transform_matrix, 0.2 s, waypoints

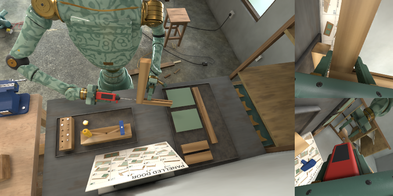R 358 12 142, 13 99 0, -90 12 42, 42. L 379 241 139, 97 -23 -3, 3 -1 100, 49. Base. Camera 747 124 961, -42 12 -90, 5 99 11
right matrix: -0.415 -0.900 0.132 0.358 0.058 0.118 0.991 0.012 -0.908 0.419 0.003 0.142; gripper: 0.042
left matrix: 0.231 0.032 0.972 0.379 0.973 -0.009 -0.231 0.241 0.001 0.999 -0.034 0.139; gripper: 0.049
base: 0.000 0.000 0.000

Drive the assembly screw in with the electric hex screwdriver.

right matrix: -0.429 -0.894 0.130 0.359 0.062 0.114 0.991 0.022 -0.901 0.434 0.007 0.144; gripper: 0.032
left matrix: 0.256 0.012 0.967 0.378 0.967 -0.005 -0.256 0.234 0.002 1.000 -0.013 0.141; gripper: 0.040
